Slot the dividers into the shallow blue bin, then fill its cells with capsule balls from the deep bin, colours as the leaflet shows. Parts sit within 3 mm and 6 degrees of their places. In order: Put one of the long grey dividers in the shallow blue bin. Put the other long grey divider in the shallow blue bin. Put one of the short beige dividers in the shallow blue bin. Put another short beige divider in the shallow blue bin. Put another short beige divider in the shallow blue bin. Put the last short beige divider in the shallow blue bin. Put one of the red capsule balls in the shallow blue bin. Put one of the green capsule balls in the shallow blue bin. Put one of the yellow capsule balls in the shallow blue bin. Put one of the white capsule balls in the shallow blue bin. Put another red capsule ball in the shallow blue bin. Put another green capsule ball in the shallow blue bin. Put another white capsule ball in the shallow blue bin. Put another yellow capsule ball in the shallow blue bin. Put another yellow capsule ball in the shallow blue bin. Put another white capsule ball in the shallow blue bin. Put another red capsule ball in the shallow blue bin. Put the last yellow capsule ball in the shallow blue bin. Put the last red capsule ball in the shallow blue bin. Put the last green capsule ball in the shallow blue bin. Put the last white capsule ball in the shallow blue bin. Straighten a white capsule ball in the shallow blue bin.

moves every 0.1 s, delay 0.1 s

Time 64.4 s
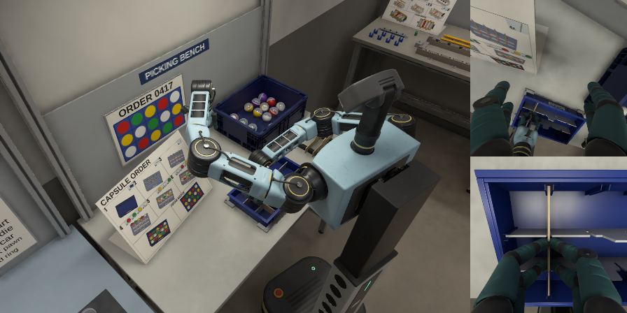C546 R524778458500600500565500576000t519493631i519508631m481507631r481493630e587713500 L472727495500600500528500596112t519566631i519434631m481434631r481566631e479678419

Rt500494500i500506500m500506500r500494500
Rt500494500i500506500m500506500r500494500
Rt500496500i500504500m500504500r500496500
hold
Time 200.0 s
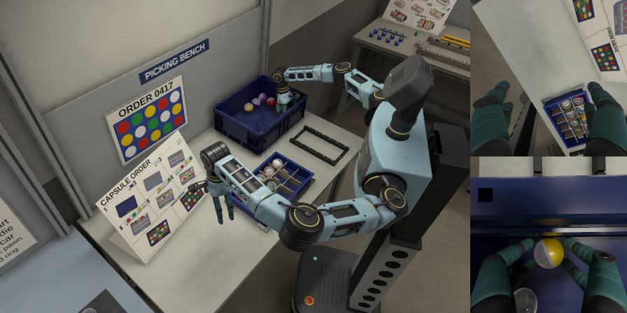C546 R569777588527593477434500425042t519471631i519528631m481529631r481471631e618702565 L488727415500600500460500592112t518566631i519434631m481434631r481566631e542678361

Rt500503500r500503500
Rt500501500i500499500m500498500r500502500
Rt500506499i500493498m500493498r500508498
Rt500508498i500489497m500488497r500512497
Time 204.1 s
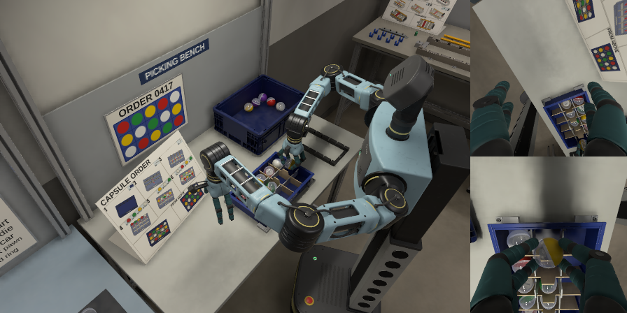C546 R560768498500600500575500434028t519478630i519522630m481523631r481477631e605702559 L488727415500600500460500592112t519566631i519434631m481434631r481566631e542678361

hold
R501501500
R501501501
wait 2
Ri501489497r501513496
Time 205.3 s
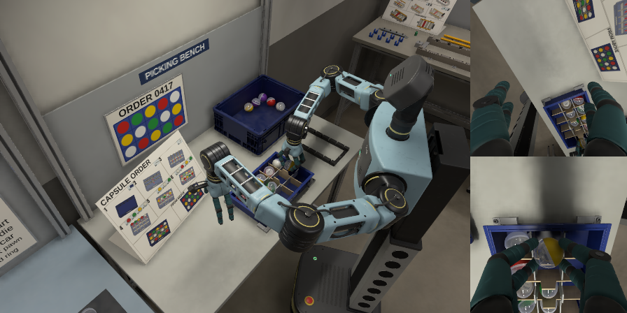C546 R560772499501600500575500434028t519478630i519522630m481523631r481477631e605703559 L488727415500600500460500592112t518566631i519434631m481434631r481566631e542678361

R501511500
hold
hold
hold
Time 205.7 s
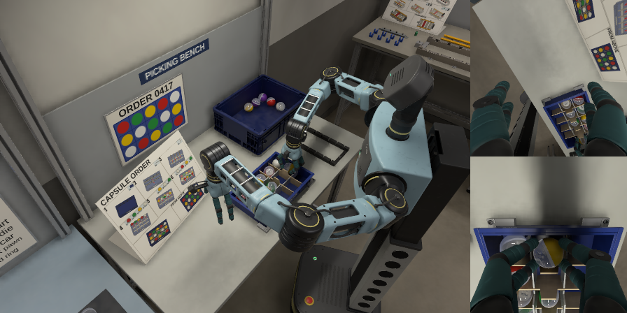C546 R560775499500600500575500434028t519478630i519522630m481523631r481477631e605705559 L488727415500600500460500592112t518566631i519434631m481434631r481566631e542678361

hold
Rt500503499i500494498m500494498r500506498
Rt500501500i500501500m500501500r500501500
Rt500498500i500502500m500502500r500498500
Rt500496500i500504500m500504500r500496500
Rt500495500r500496500
Rt500497500i500503500m500503500r500497500
hold
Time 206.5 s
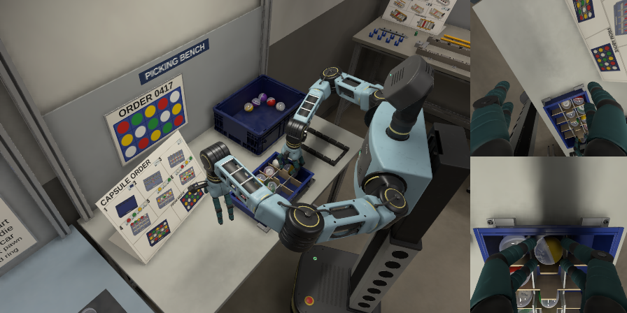C546 R560775499500600500575500434036t519474630i519526631m481527631r481474631e605705559 L488727415500600500460500592112t518566631i519434631m481434631r481566631e542678361

Rm500501500
R501487500
R501465502
R501449513501500499500t500499500r500499500e507475507
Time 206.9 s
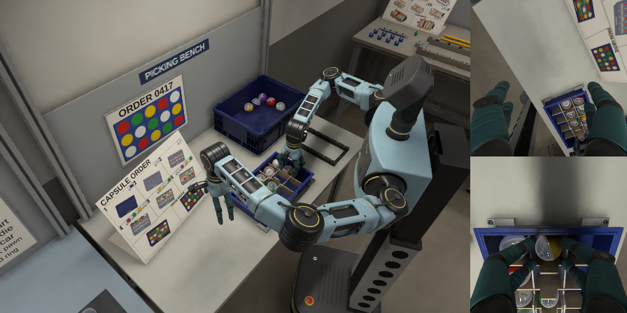C546 R560775499500600500575500434039t519473630i519528631m481528631r481472631e605705559 L488727415500600500460500592112t519566631i519434631m481434631r481566631e542678361

R500448532504500498500i500501500m500501500e516475511
R500454549506500497500t500498500e524477513
R500460561507500496500r500499500e529482513
R500463566508500495500e527482511
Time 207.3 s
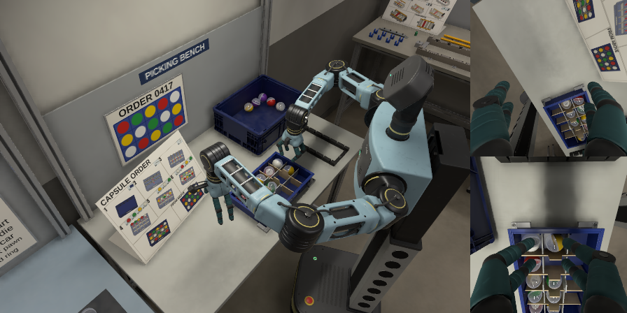C546 R560760506501600503575501434040t519472630i519528631m481529631r481472631e610697562 L488727415500600500460500592112t518566631i519434631m481434631r481566631e542678361

R500465568508500495500
R499469569509501495500
R499474570509501496500
R500481573510500495500
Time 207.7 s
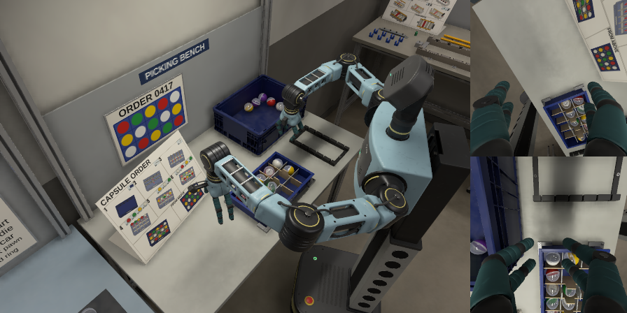C546 R559748528505599511575503434041t519471630i519528631m481529631r481471631e619692566 L488727415500600500460500592112t518566631i519434631m481434631r481566631e542678361

R500489575510500495500
R500495576510500495500
R500498576510500495500
R500499576510500496500
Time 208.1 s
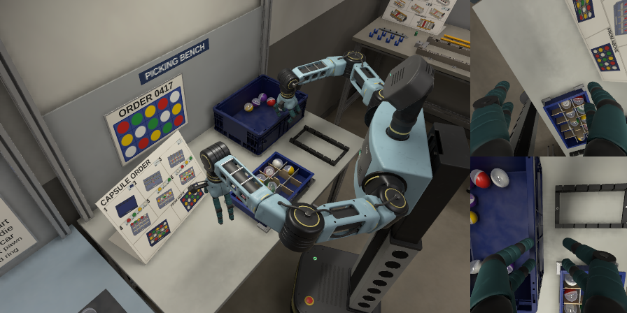C546 R559744552510597520575505435041t519471630i519528631m481529631r481471631e625691567 L488727415500600500460500592112t519566631i519434631m481434631r481566631e542678361

R500500576510500496500
R501503575511500496500
R501509574511500495500
R500521568510500496500e490503499
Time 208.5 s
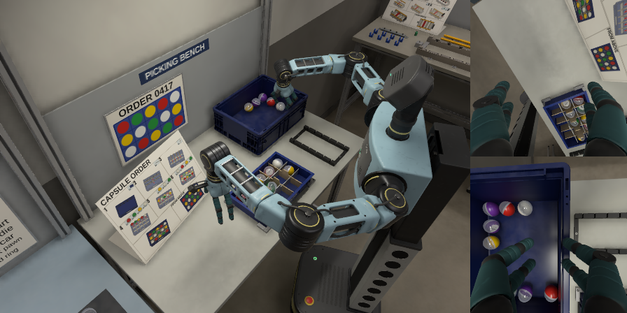C546 R558744576515595529576508435041t519471630i519528631m481529631r481471631e627692568 L488727415500600500460500592112t519566631i519434631m481434631r481566631e542678361

R500537559509500497500e487506498
R500552549507499498500
R501561540506499498500
R501554529505499499500
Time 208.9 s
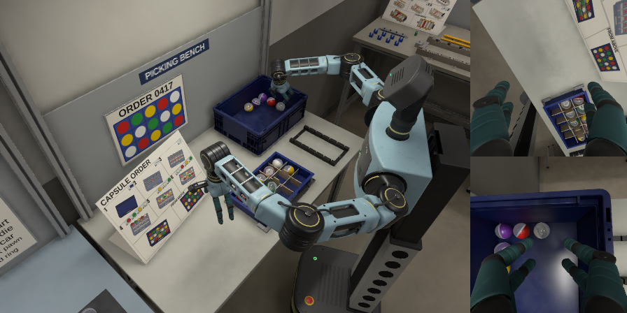C546 R558754596520591537576510435042t519471630i519529631m481529631r481471631e623694567 L488727415500600500460500592112t518566631i519434631m481434631r481566631e542678361

R502536517
hold
hold
hold
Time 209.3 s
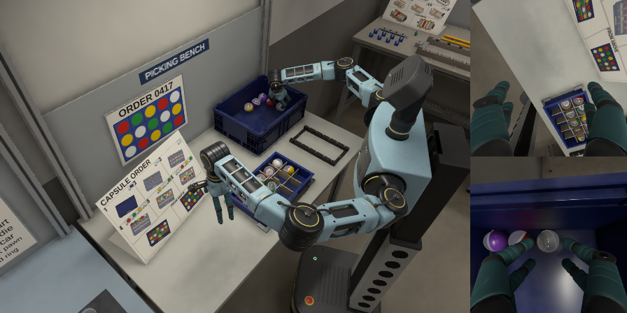C546 R558768604521589540576511436042t519471630i519529631m481529631r481471631e619698566 L488727415500600500460500592112t518566631i519434631m481434631r481566631e542678361

hold
hold
hold
R503511504
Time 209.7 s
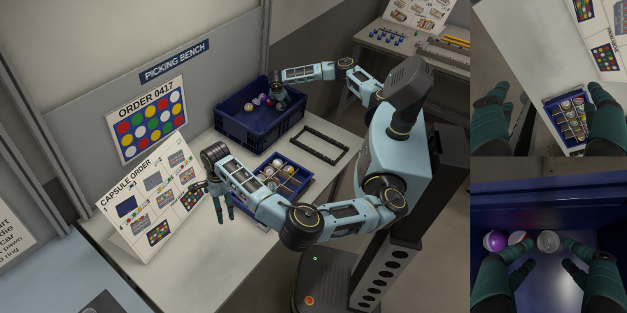C546 R558768604520589541576512437042t519471630i519529631m481529631r481471631e619698566 L488727415500600500460500592112t518566631i519434631m481434631r481566631e542678361

R505521509
R507527512
R506524511
R505516507
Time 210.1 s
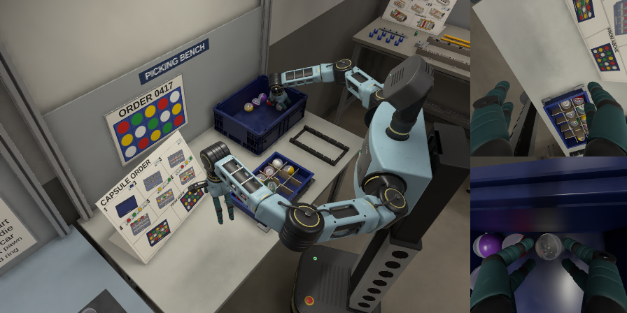C546 R559774607521589540576511436042t519471630i519529631m481529631r481471631e618700565 L488727415500600500460500592112t518566631i519434631m481434631r481566631e542678361

R503507503
hold
hold
hold
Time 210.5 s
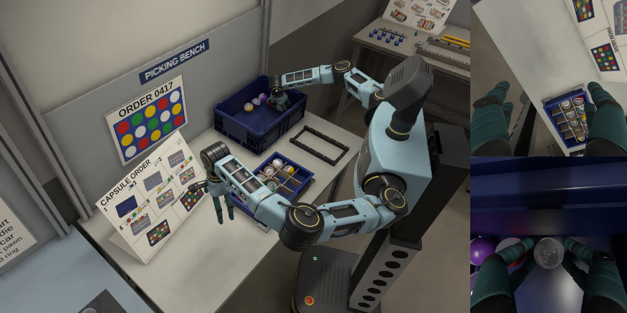C546 R560777609520589540576511436042t519471630i519529631m481529631r481471631e618701565 L488727415500600500460500592112t519566631i519434631m481434631r481566631e542678361

hold
hold
hold
R501498498
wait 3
Rt499505500i500495500m500495500r500506500
Rt499501501i500499500m500499500r500502500
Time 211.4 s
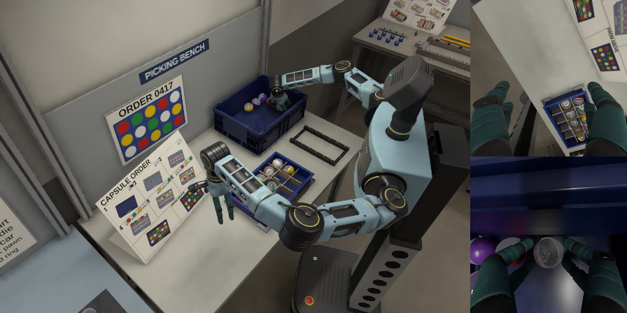C546 R560777608520589541576512437042t519471630i519529631m481529631r481471631e618701565 L488727415500600500460500592112t518566631i519434631m481434631r481566631e542678361

Rt500504500i500493499m500493499r500507499
Rt500504500i500496500m500496500r500505500
hold
Rt500501501i500502501m500501501r500499501
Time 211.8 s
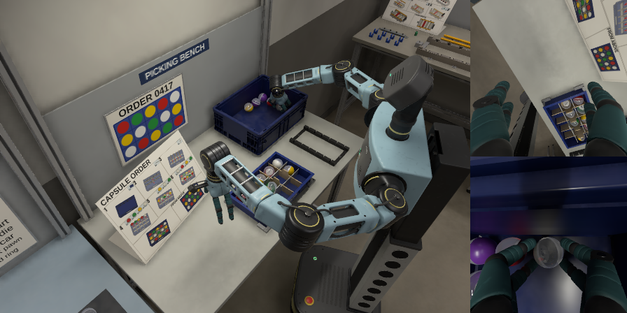C546 R560777608520589541576512437033t519475631i519524630m481524630r481476631e618701565 L488727415500600500460500592112t519566631i519434631m481434631r481566631e542678361

Rt500502500i500496499m500496499r500504499
Rt500505498i500490497m500490497r500510497
R500496498t500508498i500486496m500486496r500514496
R498477493t500507498
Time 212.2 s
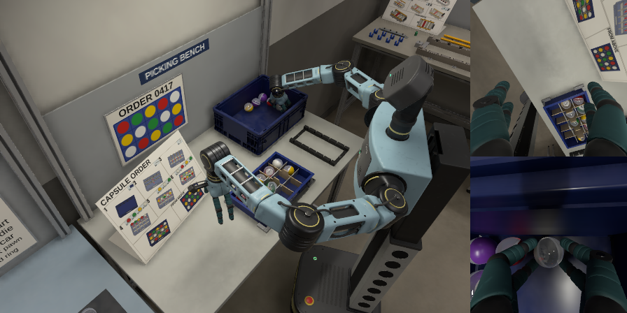C546 R560777608520589541576512437031t519476631i519524631m481524631r481477631e618701565 L488727415500600500460500592112t518566631i519434631m481434631r481566631e542678361

R496456486
R496445472498500501500m500489497
R497443459496501502500
R497447449495501502500
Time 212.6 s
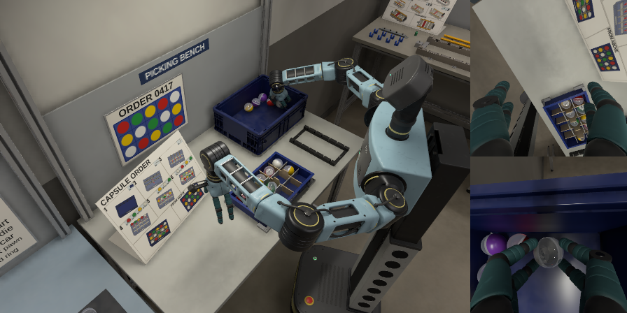C546 R559767605519589540577512437030t519477631i519523630m481522630r481478631e621698566 L488727415500600500460500592112t518566631i519434631m481434631r481566631e542678361

R497449445494501502500
R497450443494500502500
R498451443494500502500
R497451442494500502500e497487499
